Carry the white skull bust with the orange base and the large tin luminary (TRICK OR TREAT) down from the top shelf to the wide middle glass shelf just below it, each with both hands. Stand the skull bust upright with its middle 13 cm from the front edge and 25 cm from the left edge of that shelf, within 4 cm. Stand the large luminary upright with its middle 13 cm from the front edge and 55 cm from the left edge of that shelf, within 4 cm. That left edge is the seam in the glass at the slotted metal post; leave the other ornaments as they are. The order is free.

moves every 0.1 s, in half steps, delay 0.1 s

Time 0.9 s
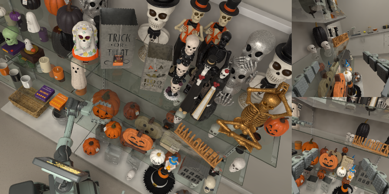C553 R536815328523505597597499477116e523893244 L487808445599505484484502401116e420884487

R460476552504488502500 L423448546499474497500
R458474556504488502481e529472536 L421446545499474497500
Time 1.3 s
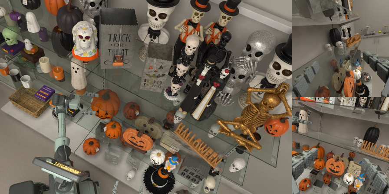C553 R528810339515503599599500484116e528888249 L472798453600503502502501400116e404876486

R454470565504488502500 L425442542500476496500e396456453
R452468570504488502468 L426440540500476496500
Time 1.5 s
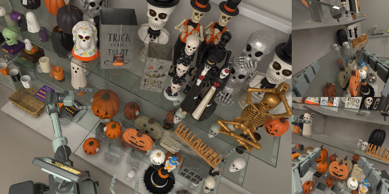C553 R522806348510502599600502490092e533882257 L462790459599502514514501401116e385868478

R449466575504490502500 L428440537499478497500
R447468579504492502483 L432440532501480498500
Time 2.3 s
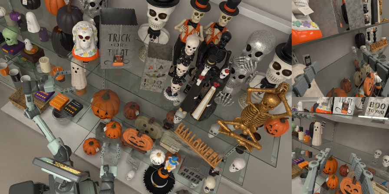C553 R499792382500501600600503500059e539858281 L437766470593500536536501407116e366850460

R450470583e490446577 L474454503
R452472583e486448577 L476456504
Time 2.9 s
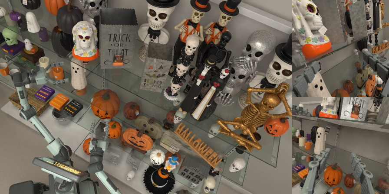C553 R481782413499500600600503501059e531836310 L429750472593500537537500407116e365835450

R451476585507498499500 L482472525
R453476586507498499500 L484476530
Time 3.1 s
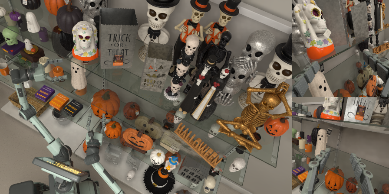C553 R475779423498498600600503502059e527833318 L426747475593501537537501407116e366832448

R452478588507496499500 L485480537501498498500
R452480588507494499500 L485484542
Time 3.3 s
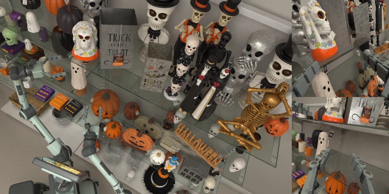C553 R471778431497497600600503503059e525831322 L425745478593500538538501407116e367831448

R452482588509494500500 L487488547
R452484588510494498500 L486494553
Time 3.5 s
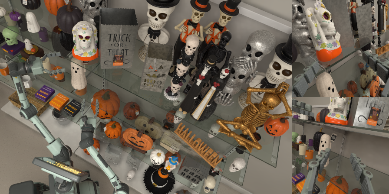C553 R464775443494493600600502506059e517828334 L423744484593500538538501407116e369827447

R457488582510496498500e453486549 L488498554
R464488567509496500500e456474523 L492500549498498499500
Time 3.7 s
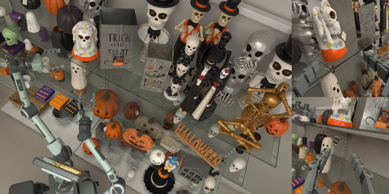C553 R459774451492491599600501508059e515828337 L422743489593500538538501407116e370827448

R475490548509496500500e466472506 L496500536
R485492533507496499500e476474500 L498502528
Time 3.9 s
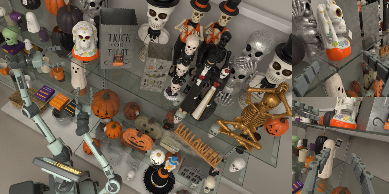C553 R455773457491489599600500509059e509825340 L421743494593500538538500407116e373825448

R493496519e486484498 L498504519
R498498508e494494499
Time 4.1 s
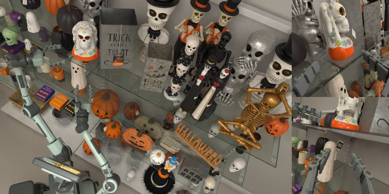C553 R454773461490487599599500510059e506821341 L421744497592500538538500408116e373825449

hold
hold
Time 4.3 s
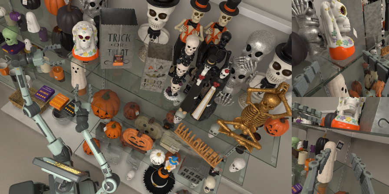C553 R454773461490486599599500510059e505821340 L421744497592500538538500408116e374825449

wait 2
R501498498 L500498500
R501490498e501492498 L500492500e501492503
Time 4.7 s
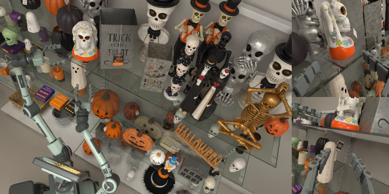C553 R454773461490486599599500510059e505821340 L421744497592500539539500408116e374825449

R500478500e500478500 L501478498e501480503
R500466500e500466500 L500466500e499466502
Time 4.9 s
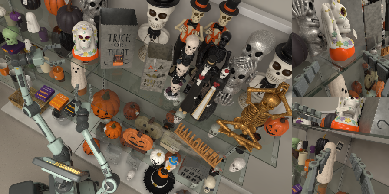C553 R454771461490486598599500510059e505820340 L421742497592500538538500408116e374824449

R500458500e498458499 L500456500e504456497
R500448500e494454499 L500448500e511444492
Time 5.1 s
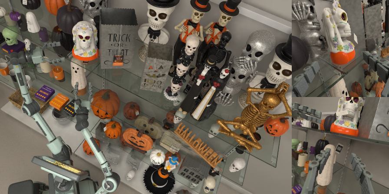C553 R454767461490486598599500510059e505816340 L421738497592500538538500408116e374820449

R500452500e496458500 L500452500e507450494
R500458500e500460500 L500460500e500460500
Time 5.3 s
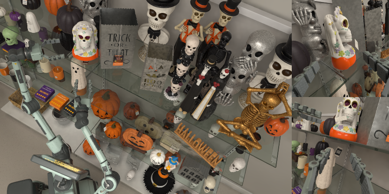C553 R454761461490486598599500511059e505811340 L421732497592500538538500408116e375814448

R500462500e502462501 L499462502e497464501
R500462500e502462501 L500462500e497462501
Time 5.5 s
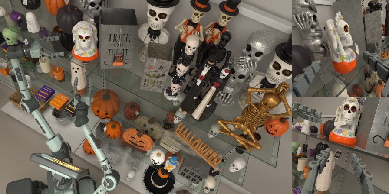C553 R454756461490486599599500511059e504806340 L421728497592500538538500408116e375809448

R500462500e500460500 L501460498e497462501
R500460500e500460500 L500460500e500460500
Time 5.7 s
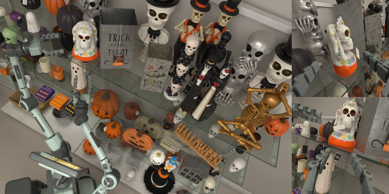C553 R454752461490486599599500511059e504802340 L421723497592500538538500408116e375805448

R500462500e500462500 L499462502e499464502
R500462500e500460500 L500462500e499462502
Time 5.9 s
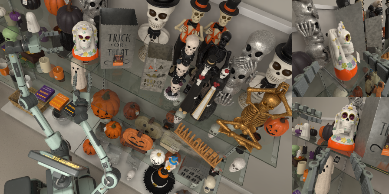C553 R454747461490486599599500510059e504798340 L421719497592500539539500408116e375800448

R502462501e500460500 L500462500e499462502
R502464501e503462499 L500464500e496466503
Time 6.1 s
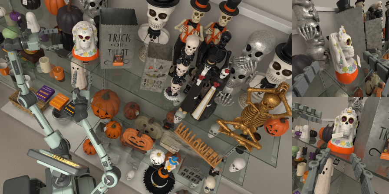C553 R454742461490486599599500510059e505791340 L421713497592500538538500408116e375794448

R500474500e507466499 L500474500e489478508
R500486500e506482501 L499488502e492490507
